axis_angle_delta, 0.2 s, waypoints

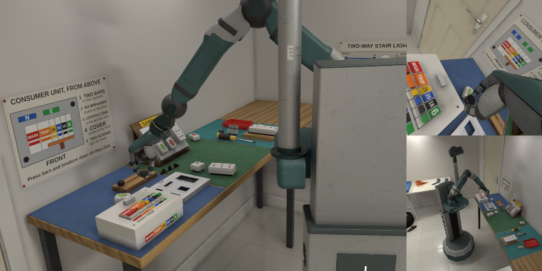R 94 605 128, 2 0 -100, 5 100 0, 8, tips 15 31 124, 16 64 125, 7 45 62. Base. Camera -953 240 586, 94 15 -31, 14 -99 -6

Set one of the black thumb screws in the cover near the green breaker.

position: -0.1 0.0 0.0; gripper: 0.0; thumb: 0.1 1.8 -0.6; index: 0.3 -1.8 -0.6; middle: 0.0 0.0 0.0
base: 0.0 0.0 0.0
